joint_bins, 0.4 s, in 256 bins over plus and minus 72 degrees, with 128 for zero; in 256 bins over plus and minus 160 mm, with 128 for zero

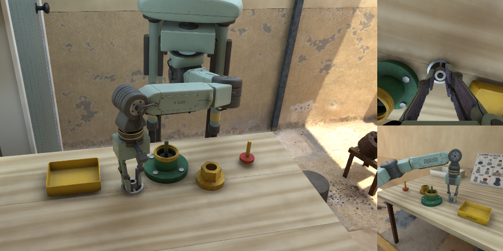R joints -27 106 81 76 76 102 -81, 792 -128 28, 0 0 -100, 49 -87 0, 22. Torso joints 524. Camera 1602 6 728, -84 1 -54, -2 100 5

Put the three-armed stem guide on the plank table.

128 128 128 128 128 128 128 90 128
